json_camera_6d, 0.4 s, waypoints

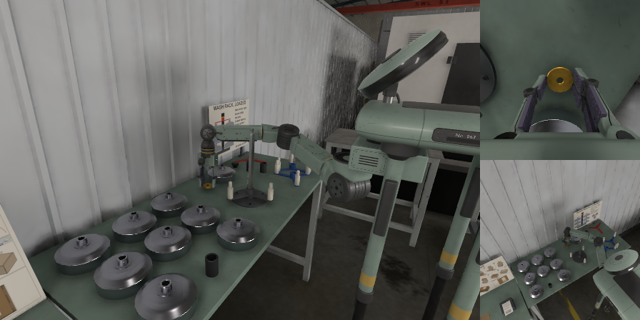R -154 109 1267, -4 96 29, -96 -12 26, 46. Base. Camera 568, 2 -94 -33
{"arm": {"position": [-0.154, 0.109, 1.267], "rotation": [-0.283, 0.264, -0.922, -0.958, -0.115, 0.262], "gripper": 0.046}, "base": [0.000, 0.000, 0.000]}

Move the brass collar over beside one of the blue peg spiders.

{"arm": {"position": [-0.018, 0.057, 1.309], "rotation": [-0.382, 0.251, -0.889, -0.923, -0.150, 0.355], "gripper": 0.034}, "base": [0.000, 0.000, 0.000]}
